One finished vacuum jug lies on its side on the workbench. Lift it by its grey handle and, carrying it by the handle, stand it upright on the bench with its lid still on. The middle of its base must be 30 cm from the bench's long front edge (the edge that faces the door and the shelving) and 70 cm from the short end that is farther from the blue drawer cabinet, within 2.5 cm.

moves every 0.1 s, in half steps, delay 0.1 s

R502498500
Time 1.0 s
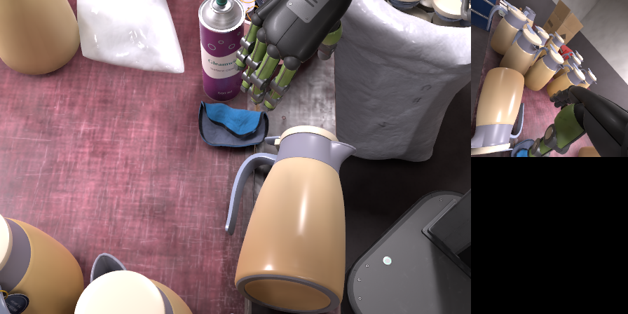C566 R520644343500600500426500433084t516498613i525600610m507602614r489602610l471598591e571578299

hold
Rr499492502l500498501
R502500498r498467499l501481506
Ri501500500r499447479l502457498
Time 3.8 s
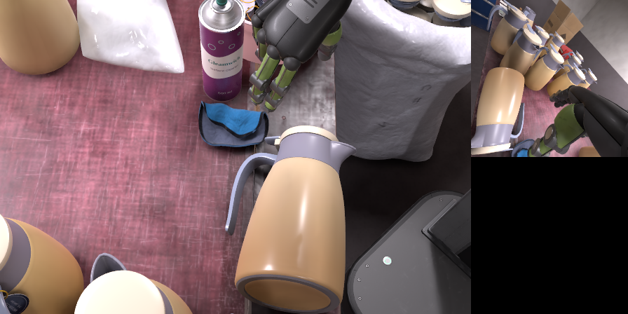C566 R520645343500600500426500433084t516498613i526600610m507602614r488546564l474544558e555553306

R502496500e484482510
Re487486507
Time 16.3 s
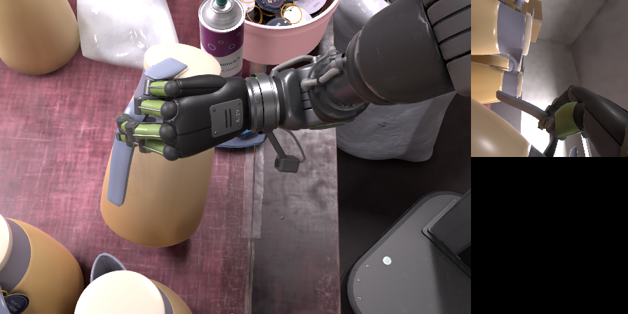C566 R473639320407531522464446424002t521538613i523559612m506555611r488548556l475545551e543569303

R495508478527472502500e496526493
R498510480527470502500e494522499
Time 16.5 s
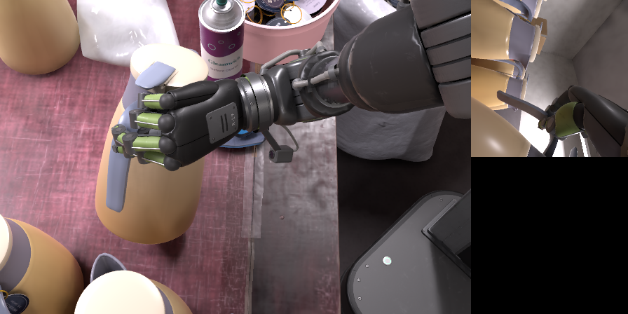C566 R472640318405528516471451418002t520538613i523559612m506555611r488548556l475545551e542572302

R498510482527470502500e494524499
R500510482525468503500e496532493
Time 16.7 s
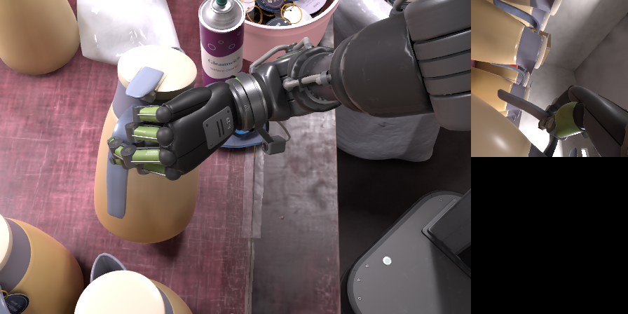C566 R471642316404526508481459411002t520538613i523559612m506555611r488548556l475545551e541574302

R500512482525468503500t498539476e498534490
R502510483523470503500
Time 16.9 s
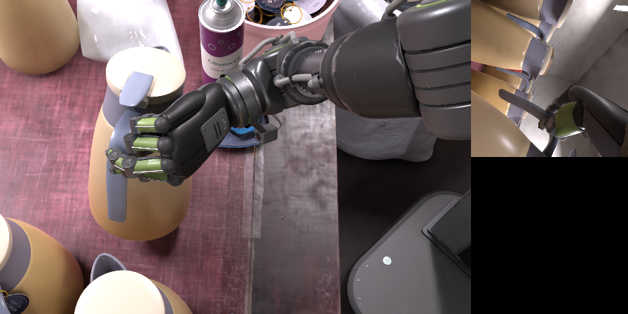C566 R471643314403525499492466406002t520539613i523560612m506555611r488548556l475545551e541578301

R505508485521472504500
R506506489519474502500t497538476i499479491
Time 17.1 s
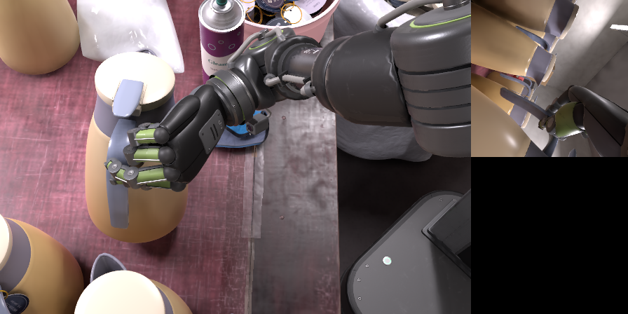C566 R471645311403524489505474403002t520539613i523560612m506555611r488548556l475545551e541581300

R504506491516478501500
R505504493515484501500
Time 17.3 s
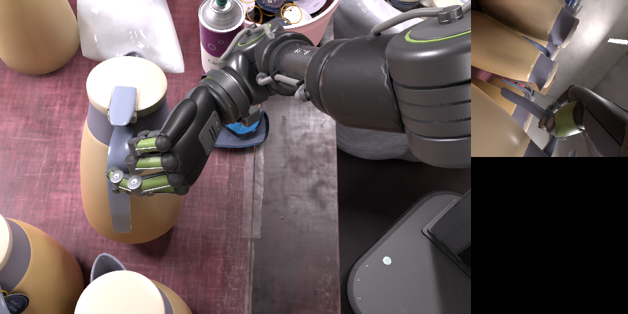C566 R471646310404524483511478403002t520539613i524561612m506555611r488548556l475545551e541583300

R505502495513488501500t496538476m500493497
R505498497509492502500
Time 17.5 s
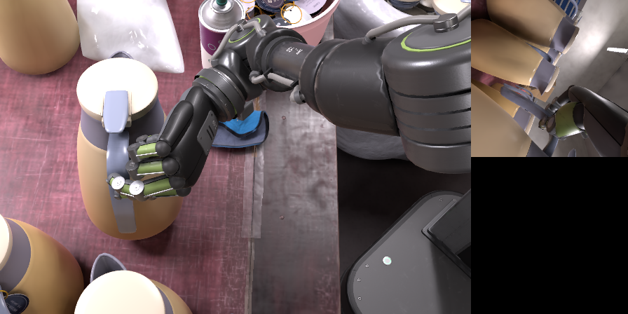C566 R471647309406525478518483403003t520539613i525561612m507555612r488548556l475545551e541584300

hold
Rt495538476m498493497
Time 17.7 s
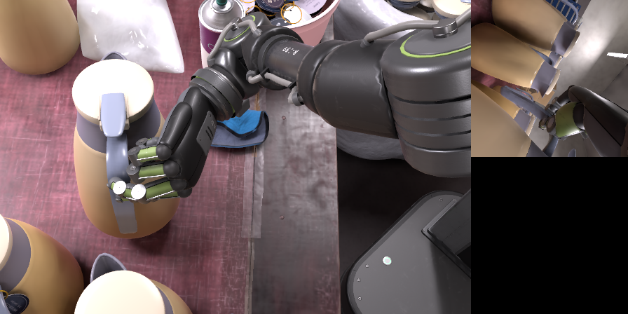C566 R471647309406525477519484403003t520539613i525561612m508556612r488548556l475545551e541585300

hold
hold
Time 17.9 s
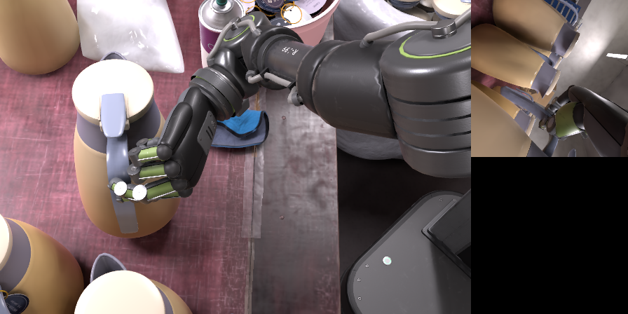C566 R471647309406525477519484403003t519539613i525561612m506556612r488548556l475545551e541585300

hold
R504494499t496537477m500491496
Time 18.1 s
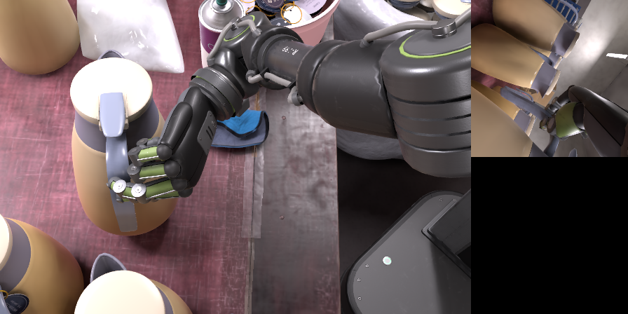C566 R471647309406525477519484403003t518540612i525561612m505556612r488548556l475545551e541585300

hold
R506492501
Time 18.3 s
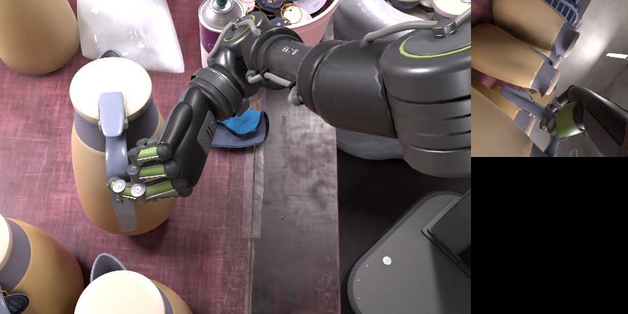C566 R471647309406525477519484403003t518539613i525561612m505556612r488548556l475545551e541584300

R506494501505500503500
R504494501
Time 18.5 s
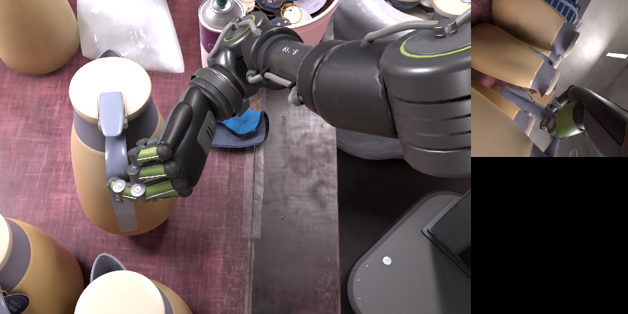C566 R471647309406525477519484403003t517539613i525561612m505556612r488548556l475545551e541584300

hold
hold
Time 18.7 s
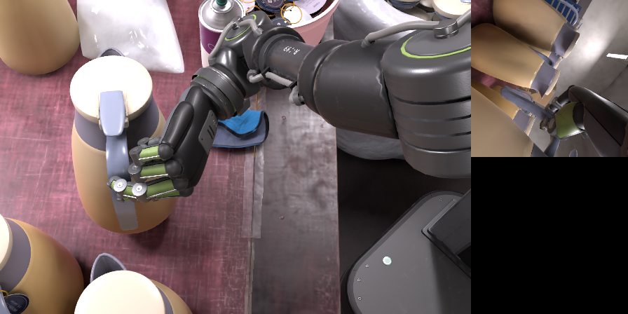C566 R471647309406524477519484403003t517539613i525561612m505556613r488548556l475545551e541584300

R509506496506498499500
R512518491507498496500t496537476
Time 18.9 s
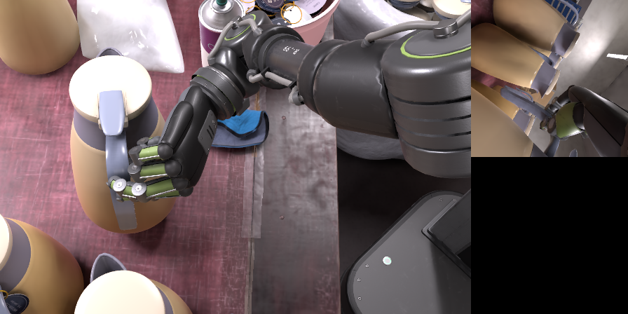C566 R471647309406524477519484403003t517539613i525561612m505556613r488548556l475545551e541585300

R512530489509498494500
R510534492511498494500
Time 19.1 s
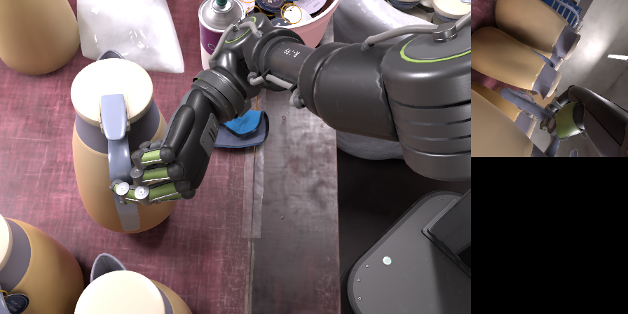C566 R472650308406527477520486403003t517539612i525561612m505556613r488548556l475545551e541586299

R509532496509496496500
R507524496508496498500
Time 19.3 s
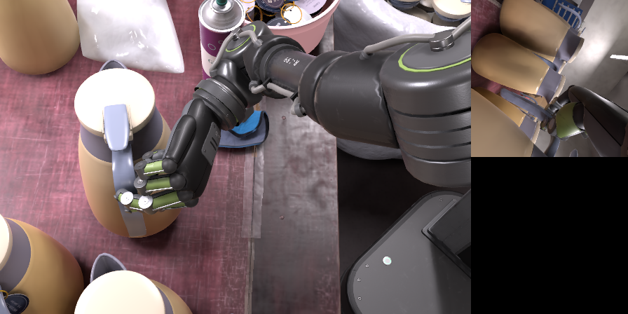C566 R473654307407530477520488403003t516539612i525561612m505556613r488548556l475545551e541588299

R507518492508498500500
R507510486510500500500
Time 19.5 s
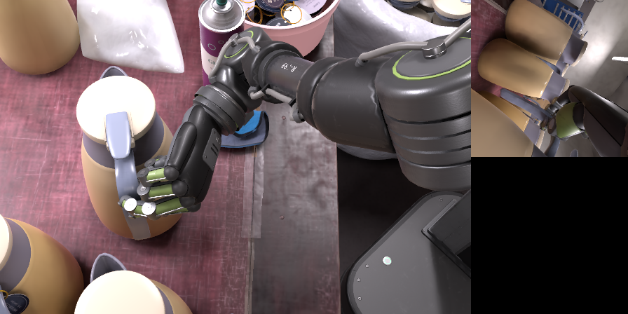C566 R473657307408531476522489403004t516539612i525561612m505556613r488548556l475545551e541590299

R506506482511500502500
R507504484509500502500t496537477m500492496
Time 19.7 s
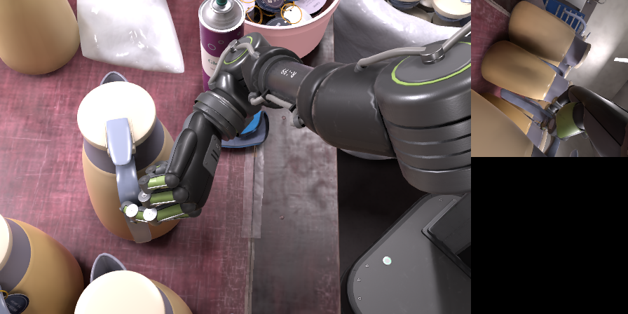C566 R474659305408531477522492403003t516539612i525561612m505556613r488548556l475545551e542590298

R506504489
R506502490507500503500
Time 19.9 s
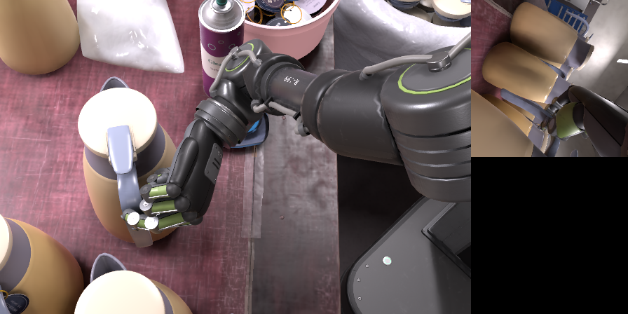C566 R474660304408531477522493403003t515539612i525561612m505557613r488548556l475545551e542590297

Ri497477490m501490495
hold
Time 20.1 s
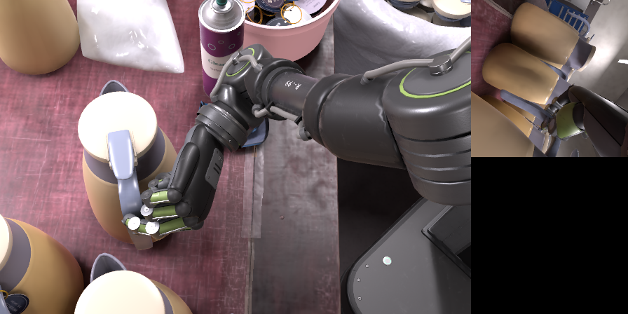C566 R474660303408531477522494403004t515539612i525561612m505557613r488548556l475545551e543590297

hold
R502498500500500500500t497520491i499488496m499495498
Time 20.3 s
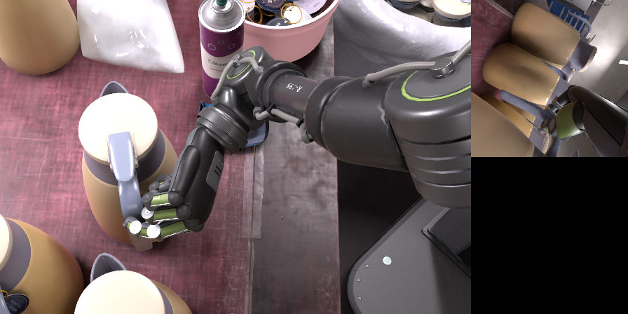C566 R474660303408531478522494403004t515539612i524561612m507557613r488548556l475545551e543590297

R502500500t500501500i501500500m499499500
R504500499t500499500i501501501m499500500
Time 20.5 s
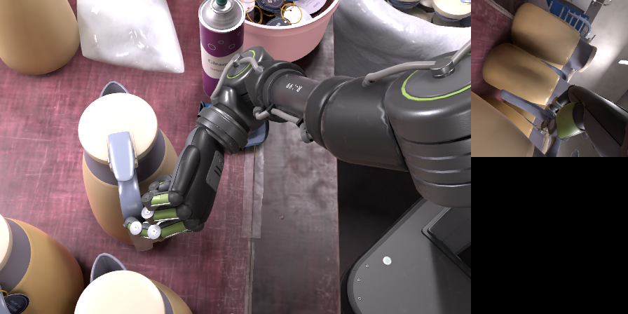C566 R474660303408531477522492403006t515538613i524562613m506558613r488548556l475545551e542590297

R506502499t499499499i500502500m499501499
R505504497t499499498i500502500m499502499
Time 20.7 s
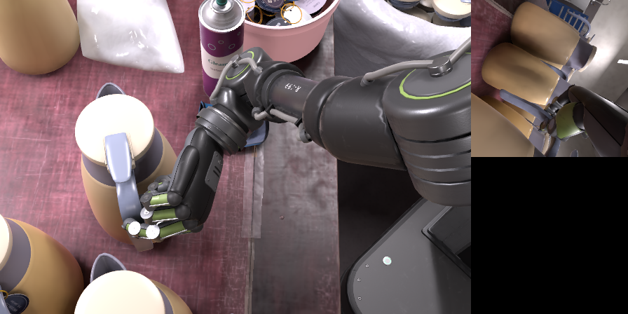C566 R474660303408531477522493403008t516536613i525563613m506559613r488548556l475545551e543590297

R503506497t499499499i500503501m499503500
Rt500493499i500511501m500510501r500500501l500499502
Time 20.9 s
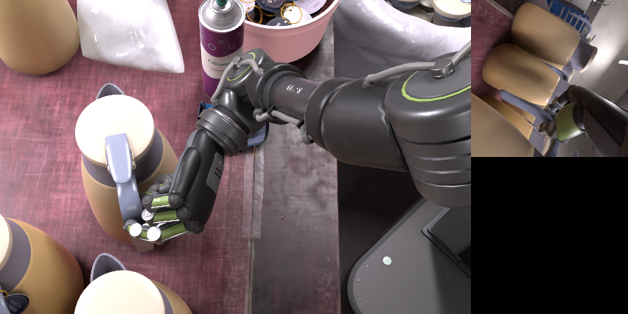C566 R474661302408531478522494403010t515535612i524562613m505560613r488548556l475545551e543591297

R506502499t501486500i501517501m501515501r500498503
R515500501t501487501m501515501r500499505
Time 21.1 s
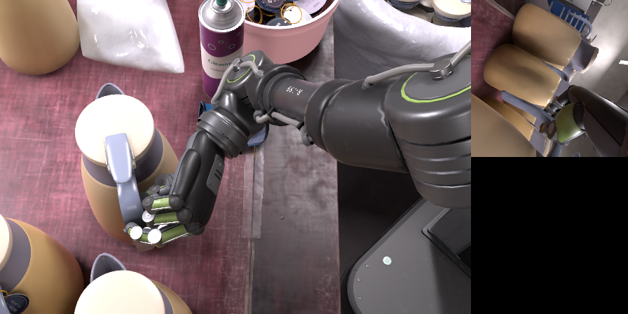C566 R474662302408531478522494403019t515532612i525569613m505565613r488547556l475544552e543591297

R525496503t501492501i501506500r500500503l500500504
R539490508r500500502
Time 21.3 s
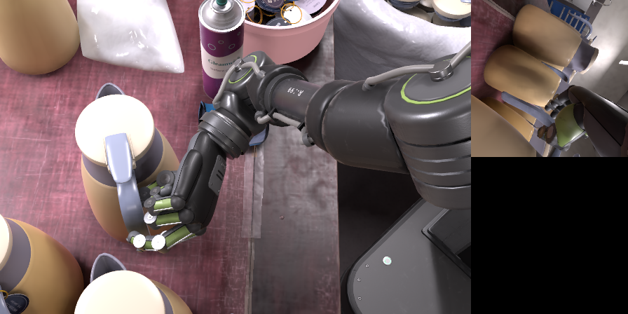C566 R476662303408531478521494403039t516522613i525578614m506576614r488546560l474544554e543590296

R552484511500502500500m501502500r500500502l500500502
R558476514r500500503l500500502
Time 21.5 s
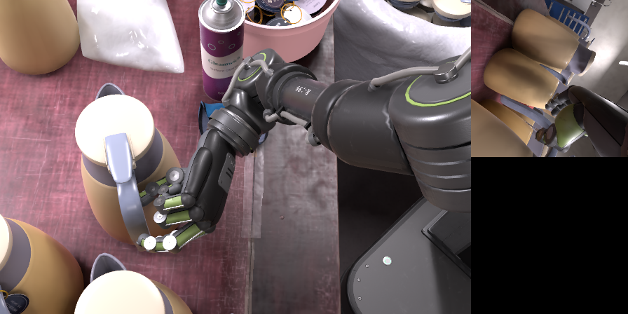C566 R480661304408531478521494402040t516521613i526578614m506577614r488546560l474544556e544589295

R560464514500502500500r500500503
R556454514500502500500t500501500
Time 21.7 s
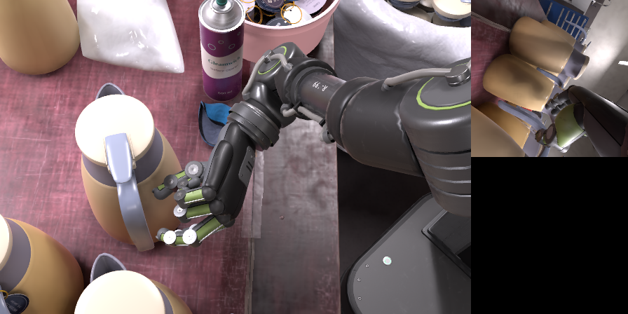C566 R488657305407531479520494402041t516521613i526578614m507578614r488546563l474544557e546586293

R550448514500504500500e514454491
R539452512e508452500
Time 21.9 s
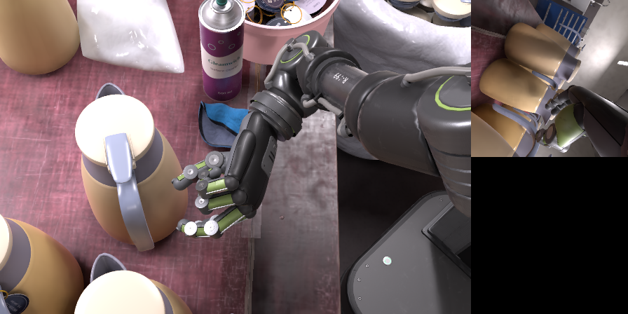C566 R492653307407532480519494402040t516522613i526578614m507578614r488546564l474544558e548582292

R528462506500502500500e507460503
R513478503
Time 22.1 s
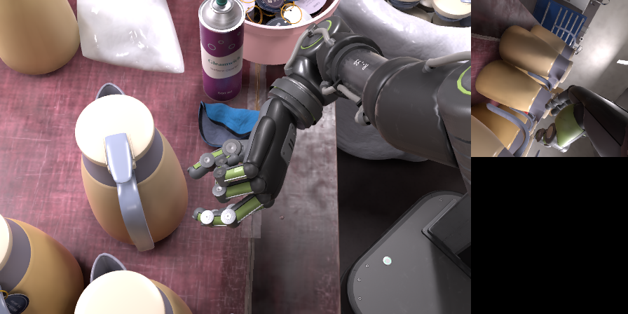C566 R495649308407532481518494402040t516522613i526578614m507578614r488546564l474544558e549578292

R504490501
hold
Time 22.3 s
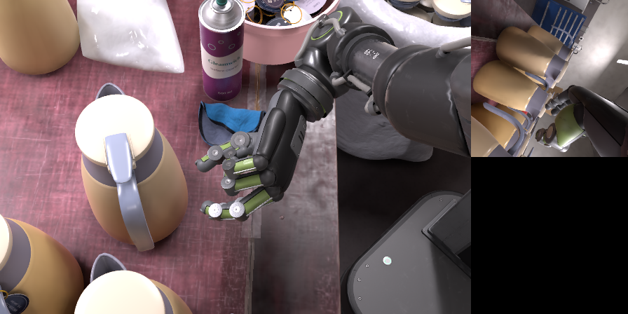C566 R496647308407532481518494402040t516522613i526578614m507578614r488546564l474544558e549577292

hold
hold
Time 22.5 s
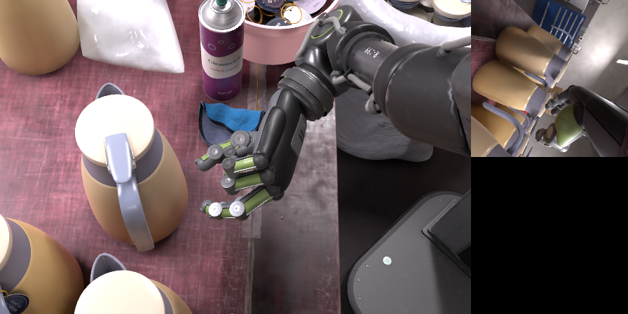C566 R496647308407532481518494402040t516522613i526578614m507578614r488546564l474544558e549577292

hold
R502500498
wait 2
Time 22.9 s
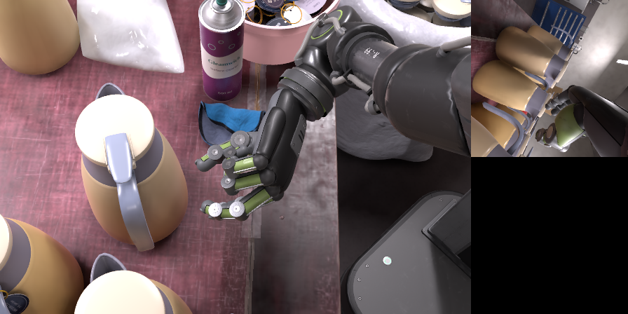C566 R496647308407532481518494402040t516522613i526578614m507578614r488546564l474544558e549577292

hold
hold
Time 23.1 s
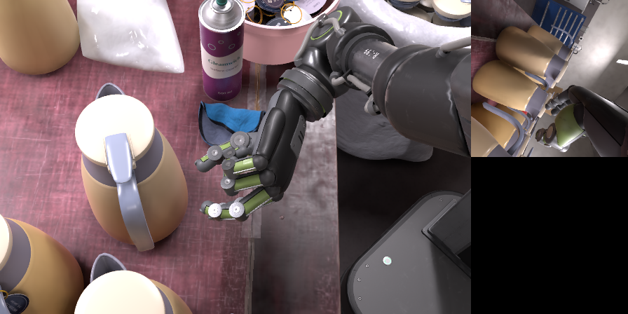C566 R496647308407532481518494402040t516522613i526578614m507578614r488546564l474544558e549577292

hold
hold
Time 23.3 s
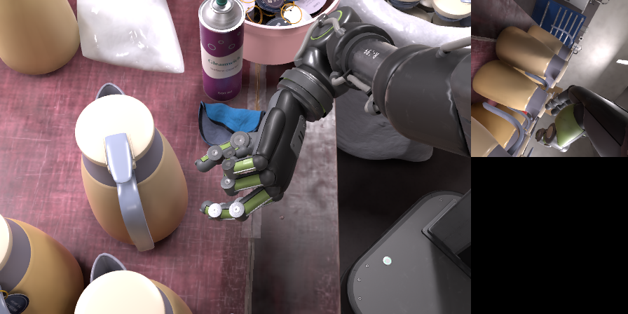C566 R496647308407532481518494402040t516522613i526578614m507578614r488546564l474544558e549577292

hold
hold
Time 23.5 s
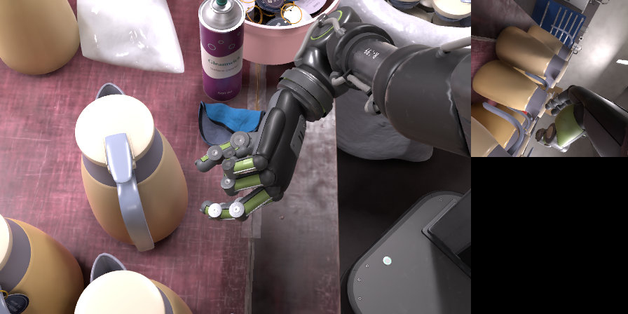C566 R496647308407532481518494402040t516522613i526578614m507578614r488546564l474544558e549577292

done
